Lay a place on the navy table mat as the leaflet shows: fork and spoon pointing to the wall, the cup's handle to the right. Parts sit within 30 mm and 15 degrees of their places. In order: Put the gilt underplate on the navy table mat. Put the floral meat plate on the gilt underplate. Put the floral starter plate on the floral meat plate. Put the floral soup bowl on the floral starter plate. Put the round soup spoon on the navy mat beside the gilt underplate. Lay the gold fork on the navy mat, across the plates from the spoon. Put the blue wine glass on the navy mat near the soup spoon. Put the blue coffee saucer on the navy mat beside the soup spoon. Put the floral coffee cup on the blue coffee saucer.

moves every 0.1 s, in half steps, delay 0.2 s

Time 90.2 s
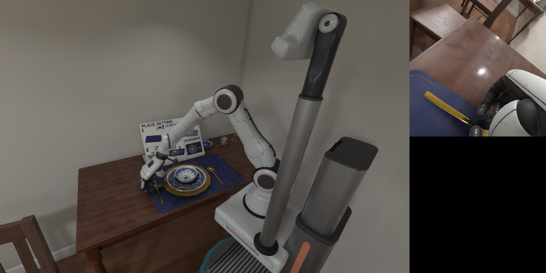C527 R438689450514599508413516453004t524548654i525585656m509562605r486557594l469555584e523551431

R503484500
R503470500
R503460500
R503462500
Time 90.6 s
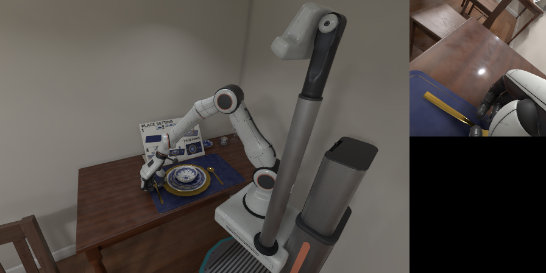C527 R438688450514599508413516453004t524548654i525585656m509562605r486557594l469555584e524550431

R503474500
R503486500
hold
hold
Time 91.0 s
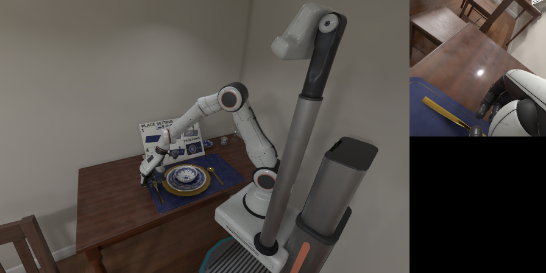C527 R438681450514599508413516453004t524548654i525585656m509562605r486557594l469555584e528547429

hold
Rt500499502i499502503m500500502
Rt500490511i498515515m499497514r500500504l501500502
Rt499467522i499538522m497514545r499503537l502497520
Rt498449519i500551515m495556565r495539572l499513554
